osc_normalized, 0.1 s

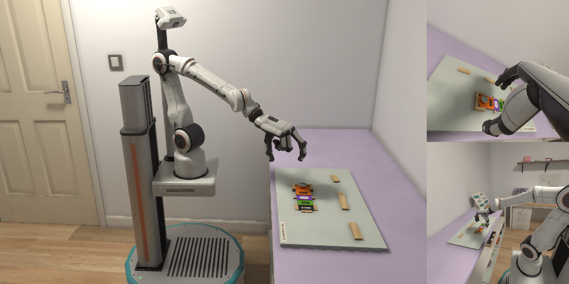R 483 -205 155, 21 -10 -97, 90 -37 23, 101, tips 21 5 176, 34 127 178, 9 127 178, -14 57 94, -30 56 85. Base. Camera 324 -1571 770, -9 92 -37, 100 8 -3

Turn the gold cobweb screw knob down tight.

done
